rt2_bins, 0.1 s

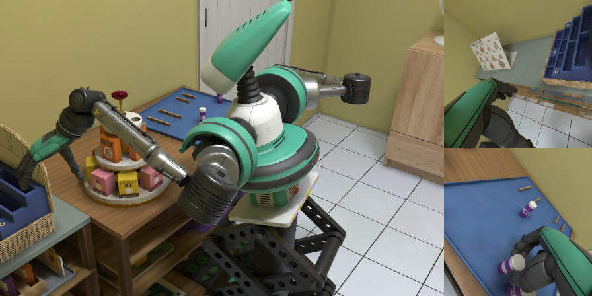R 284 -496 824, 0 0 -100, 97 25 0, 23, tips 15 27 124, 24 65 126, 6 65 125, -10 40 66, -22 39 59. L 359 490 1088, -1 0 -100, -81 -59 1, 96, tips 15 12 123, 21 -106 124, 4 -106 125, -13 -107 122, -28 -104 102. Base. Camera -412 1175 1753, 38 -77 -52, -89 -45 2

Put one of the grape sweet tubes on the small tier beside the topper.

0 128 128 128 128 128 128 241 129 133 126 128 126 127 128 126 127 128 128 128 128 128 127 128 128 128 128 128 128 0 128 128 128 128 128 128 128 128 128 128 128 128 128 128 128 128 128 128
